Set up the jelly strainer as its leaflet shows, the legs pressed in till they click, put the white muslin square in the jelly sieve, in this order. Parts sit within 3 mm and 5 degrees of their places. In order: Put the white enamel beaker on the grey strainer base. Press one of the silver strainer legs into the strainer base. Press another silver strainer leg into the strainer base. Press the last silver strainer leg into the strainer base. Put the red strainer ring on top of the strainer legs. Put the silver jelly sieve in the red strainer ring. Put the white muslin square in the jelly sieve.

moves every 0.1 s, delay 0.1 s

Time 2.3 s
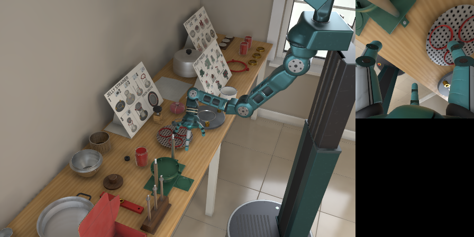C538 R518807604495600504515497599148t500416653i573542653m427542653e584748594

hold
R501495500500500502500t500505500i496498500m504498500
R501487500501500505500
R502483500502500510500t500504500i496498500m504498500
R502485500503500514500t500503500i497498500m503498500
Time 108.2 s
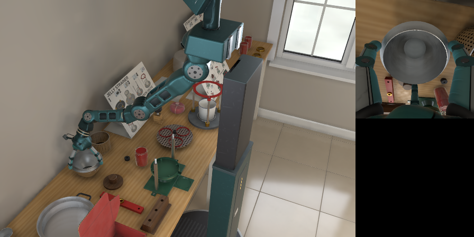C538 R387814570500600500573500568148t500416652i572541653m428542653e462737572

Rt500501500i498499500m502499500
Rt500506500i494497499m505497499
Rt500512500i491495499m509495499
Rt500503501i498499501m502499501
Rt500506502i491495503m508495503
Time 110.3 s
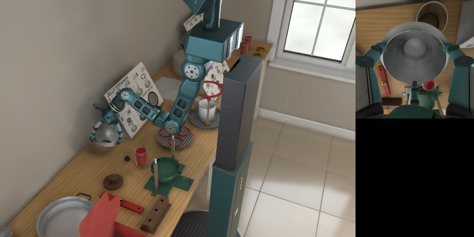C538 R417786591477597506584517551135t500424654i565537654m434538654e499758572

R543485532501512503500
R543486532502513502500
R543486533502514501500
R543487533501515500500
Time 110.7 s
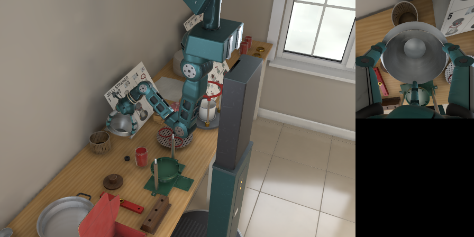C538 R437779606474596513592521533135t500424654i565537654m434538654e513761569

R543488534500516500500i478489503
R542488534500517500500i478489503
R542487533500518499500i478489503
R543487533500518499500i478489503
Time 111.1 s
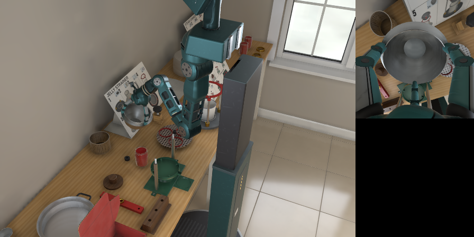C538 R453775618477596518597521514135t500424654i565537654m434538654e517761569

R544487533501518499500i478489503
R544487533501518499500i478489503
R544487532500518499500i478489503
R544487532500518499500i478489503
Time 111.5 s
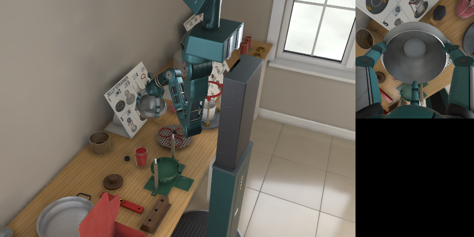C538 R471769632482596523597521488135t500424654i565537654m434538654e518761570

R544487532500518499500i478489503m523488503
R545487532500518499500i478489503m523488503
R546487532500518499500i477489503m523488503
R545487531500517499500i477489503m523488503
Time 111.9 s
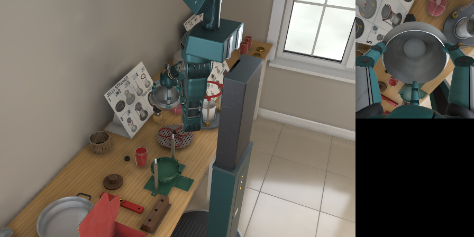C538 R490764645489596526591520464135t500424654i565537654m434538654e519760578

R545487531499516499500i477489503m523488503
R545488531498516499500i477489503m524488503
R545489532496515499500i477490503m524488503
R544490533495514499500i477490503m524488503
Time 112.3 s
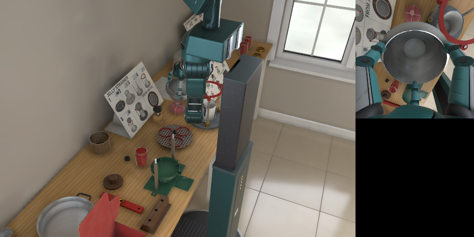C538 R509759658495597525580518443134t500424654i565537654m434538654e523757589

R544491533494513499500i477490503m524488503
R545493533493512499500i477490503m524488503
R545494533492512499500i477490503m524488503
R545496532491511500500i477490503m524488503
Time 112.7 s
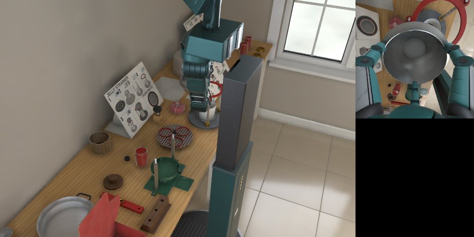C538 R527756672500599515569511428135t500424654i565537654m434538654e530750604

R544500531491510501500i477490503m524488503
R542505528491509501500i477490503m524488503
R529514519494506500500i477490503m524488503
R514522509498503500500i477490503m524488503
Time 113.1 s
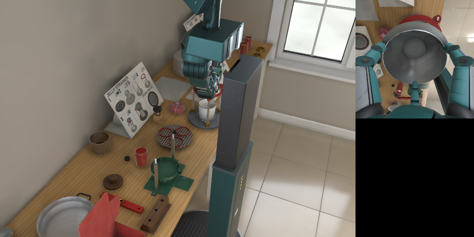C538 R546758685500600500557500418135t500424654i565537654m434538654e540738618

R503522501500501500500i477490503m524488503
R500516499i477490503m524488503
R499509499i477490503m524488503
R499505500i477490503m524488503
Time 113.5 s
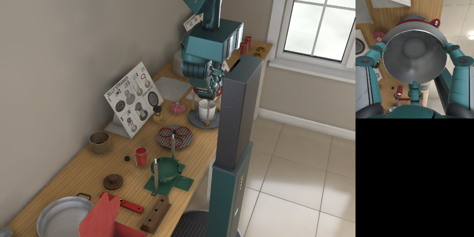C538 R547765685500600499556500417135t500424654i565537654m434538654e540740616

Ri477490503m524488503
Ri477490503m524488503
Ri477490503m524488503
Ri477490503m524488503
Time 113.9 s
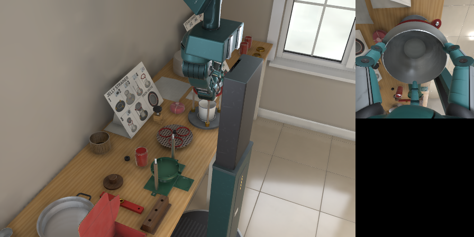C538 R547766685500600500556500417135t500424654i565537654m434538654e539741616

Ri477491503m524488503
Ri477491503m524488503
R500502500i477491503m524488503
R500508500500500499500i477491503m524488503
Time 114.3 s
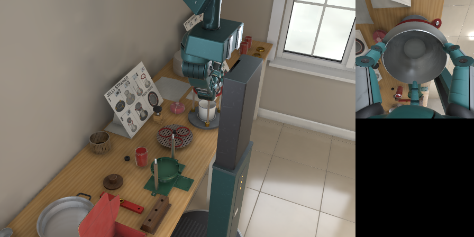C538 R547766685500600500556500417135t500424654i565537654m434538654e539741616

R500513500i477491503m524488503
R499514500i477491503m524488503
R499514500i477491503m524488503
R500514500i477491503m524488503
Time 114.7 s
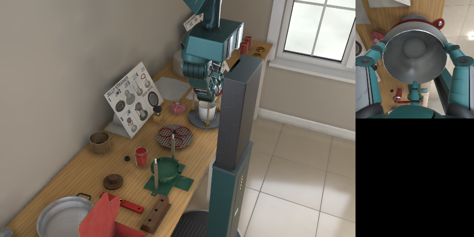C538 R547772685501600500556499417135t500424654i565537654m434538654e539742614

R500514500i477491503m524488503
R500512499i477491503m524488503
R500508499i477491503m524488503
Ri477491503m524488503
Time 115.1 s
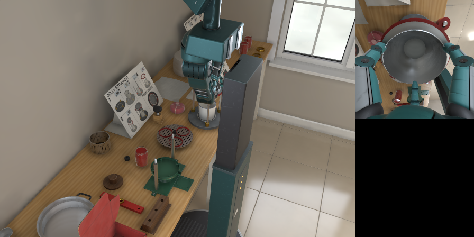C538 R547777685501600500556500417135t500424654i565537654m434538654e538744612

Ri477491503m524488503
Ri477491503m524488503
Ri477491503m524488503
R500502500t500508502i487495503m513493503
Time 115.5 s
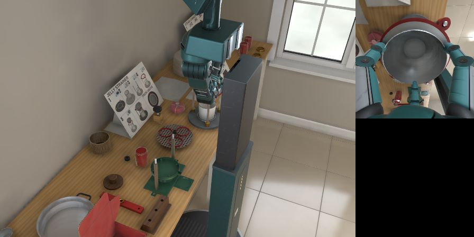C538 R547777685500600500556500417135t500424654i565537654m434538654e538744612

Rt500501500i499500500m501499500
Rt500499500i501500500m499500500
Rt500499500i501501500m499501500
Rt500498501i501501501m499501501
Ri502501501m499501501
Rt500497500i503502501m498501501
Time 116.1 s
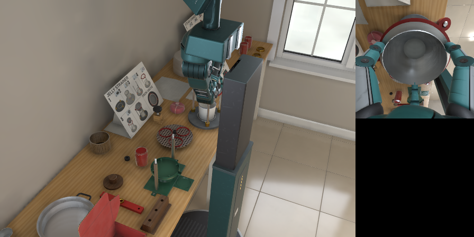C538 R547777685500600500556500417140t500421654i567539654m432539653e538744612

Rt500497499m498501500
R500498500t500494498i504503498m495503498
R500490500t500494498i505503497m494503497
R500481500
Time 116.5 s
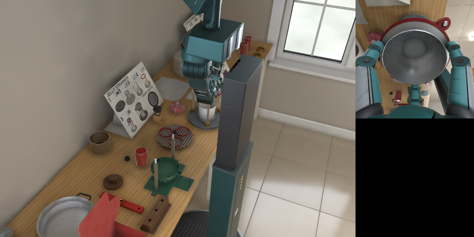C538 R547777685500600500556500417148t500417653i571541654m429541654e538744612

R500474500t500500499i501501499m499501499
R500476500t500501500
R500482500
R500490500
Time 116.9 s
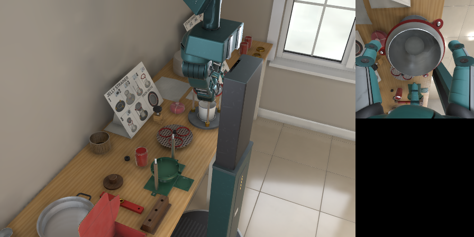C538 R547768685501600500556500417148t500414652i574543652m426543652e539741615

R500495500
R500497500
hold
hold
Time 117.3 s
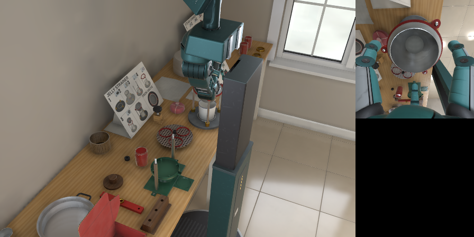C538 R547765685501600500556500417148t500414652i574543652m426543652e539741616

hold
R491493498504498499500t500506501i496497501m504498501
R480486496508496499500t500512501i491495501m509495501
R468487492512493498500t500512500i489494500m510494500
